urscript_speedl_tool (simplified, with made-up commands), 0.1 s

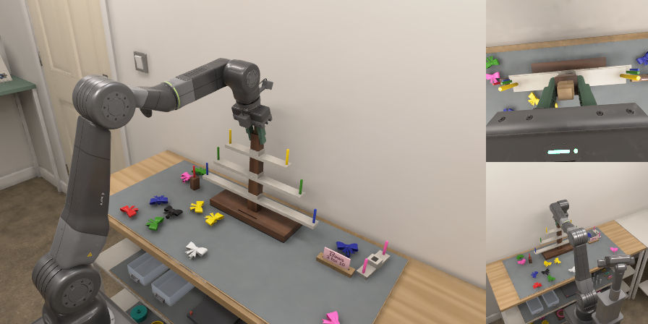R 52 466 1018, 22 94 27, 78 0 -63, 32. Base. Camera 773, 1 48 88, 100 -2 0

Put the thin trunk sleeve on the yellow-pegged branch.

speedl(in_tool([0.000, 0.000, 0.000, 0.00, 0.00, 0.00]), a=5)
rq_move(147)
set_base([0.000, 0.000, 0.00])
